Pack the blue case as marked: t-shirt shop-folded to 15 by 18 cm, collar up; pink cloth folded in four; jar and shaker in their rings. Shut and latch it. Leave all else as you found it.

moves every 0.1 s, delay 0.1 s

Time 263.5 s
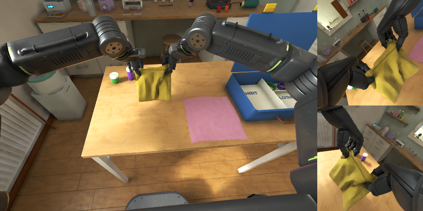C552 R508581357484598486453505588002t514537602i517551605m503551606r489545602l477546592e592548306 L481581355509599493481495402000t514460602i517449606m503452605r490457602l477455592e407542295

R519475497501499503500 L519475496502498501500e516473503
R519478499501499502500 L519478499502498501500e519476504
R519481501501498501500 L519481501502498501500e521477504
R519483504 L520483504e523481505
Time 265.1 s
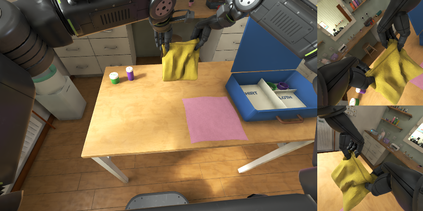C552 R534563370479597487448501586001t514537602i517551605m503551606r489545602l477546592e600544300 L507563367505600498487499401000t514460602i517449606m503452605r490457602l477455592e438526303

L501499500
hold
hold
hold
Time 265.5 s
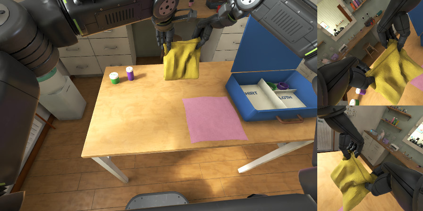C552 R535563371479597488448500586001t514537602i517551605m503551606r489545602l477546592e600545300 L509563368505600499488499401000t514460602i517449606m503452605r490457602l477455592e440526303

hold
R498499499 L498499499
hold
hold
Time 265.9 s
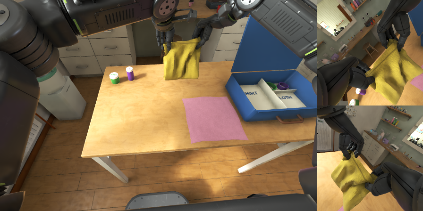C552 R535563371479597488449500586001t514537602i517551605m503551606r489545602l477546592e600545300 L509563369505600499488499401000t514460602i517449606m503452605r490457602l477455592e440526303

R498499498
hold
hold
hold
hold
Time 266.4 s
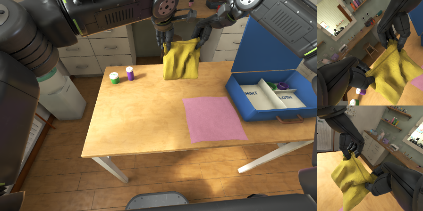C552 R535563371479597488449500586001t514537602i517551605m503551606r489545602l477546592e600545300 L508563369505600499488499401000t514460602i517449606m503452605r490457602l477455592e440526303

hold
B500499500
B500495500
B499487500
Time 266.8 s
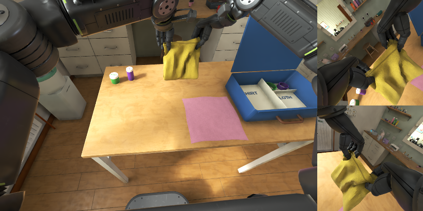C552 R535563371479597488449500586001t514537602i517551605m503551606r489545602l477546592e600545300 L508563369505600499488499401000t514460602i517449606m503452605r490457602l477455592e440526303

B498478500
B498470500
L503500498 B498463500
B497456500
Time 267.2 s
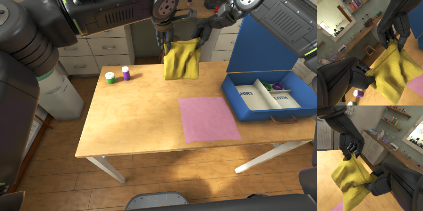C552 R535562371480597488449500586001t514537602i517551605m503551606r489545602l477546592e601545300 L509563369505600499488500401000t514460602i517449606m503452605r490457602l477455592e441526303

L500500499 B496450500
B496445500
B496441500
B496438500
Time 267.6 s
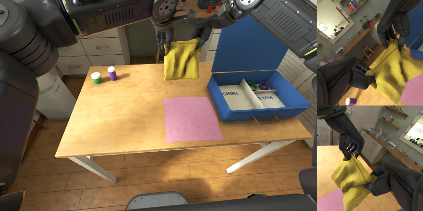C552 R535562371479597488449500586001t514537602i517551605m503551606r489545602l477546592e600545300 L508563368505600499488500401000t514460602i517449606m503452605r490457602l477455592e440526303

B496437500
B496436500
B496437500
B496438500
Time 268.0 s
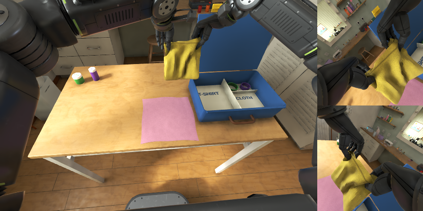C552 R535563371479597488449500586001t514537602i517551605m503551606r489545602l477546592e600545300 L508563369505600499488499401000t514460602i517449606m503452605r490457602l477455592e440526303

B496441500
B496445500
B496450500
B497456500
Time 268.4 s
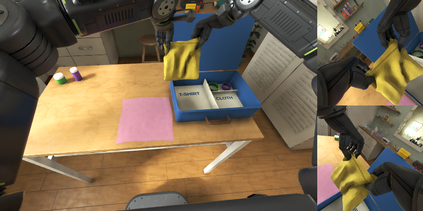C552 R535563371479597488449500586001t514537602i517551605m503551606r489545602l477546592e599545300 L508563369505600499488499401000t514460602i517449606m503452605r490457602l477455592e439526303

B498463500
B498470500
B498478500
B499486500
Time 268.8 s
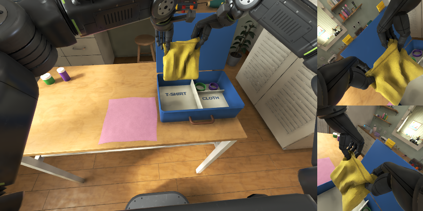C552 R534563371479597488449500586001t514537602i517551605m503551606r489545602l477546592e599544301 L508563369505600499488499401000t514460602i517449606m503452605r490457602l477455592e438526303

hold
hold
hold
B500500500
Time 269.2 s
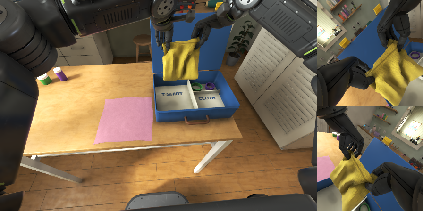C552 R534562371479597488449500586001t514537602i517551605m503551606r489545602l477546592e599544301 L508563369505600499488499401000t514460602i517449606m503452605r490457602l477455592e439526303

hold
hold
hold
hold
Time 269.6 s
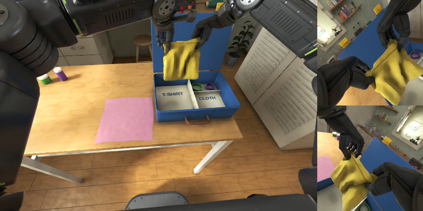C552 R535563371479597488449500586001t514537602i517551605m503551606r489545602l477546592e600545300 L508563369505600499488499401000t514460602i517449606m503452605r490457602l477455592e440526303

hold
hold
hold
hold
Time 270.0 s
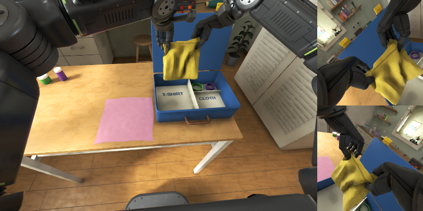C552 R535563371479597488449500586001t514537602i517551605m503551606r489545602l477546592e600545300 L508563369505600499488499401000t514460602i517449606m503452605r490457602l477455592e440526303

hold
R498501500501501500500 L498501500501500500500
R498504501503501501500 L497504501503500500500
R497509504505502502500 L497509504505500499500
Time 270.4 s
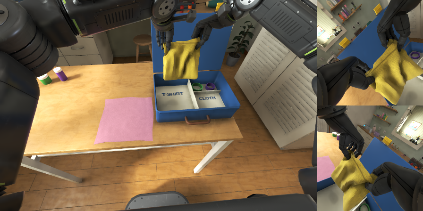C552 R535563371479597488449500586001t514537602i517551605m503551606r489545602l477546592e600545300 L508563369505600499488500401000t514460602i517449606m503452605r490457602l477455592e440526303

R496513507507503503500 L496514507508500498500
R495517509509504504500 L495518509510499498500
R495520509510505504500 L495520509511499498500
R496521509510505504500 L495521509511499498500
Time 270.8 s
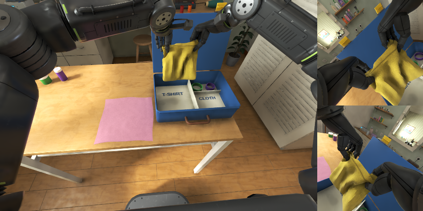C552 R534567374476597495452492587001t514537602i517551605m503551606r489545602l477546592e601547300 L507567371506600507488507401000t514460602i517449606m503452605r490457602l477455592e437528304

R497521508510505504500 L496522508511500498500
R498522507510504504500 L496522507511499498500
R498522507511504504500 L497522507511499499500t502482491
R498523506511504504500 L498523506511499499500e498512502
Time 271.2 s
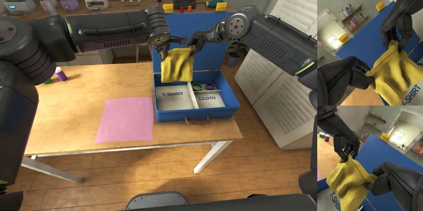C552 R533574377472596508457480588001t514537602i517551605m503551606r489545602l477546592e603552298 L506574375508598520489520403000t514460602i517449606m503452605r490457602l477455592e434533304

R498523506510504504500 L498523506511499499500
R499524505510504504500 L498524505511500498500l500501500
R499524505510504504500 L498524505511499498500i499517493
R499523504510503503500 L499523504510499499500
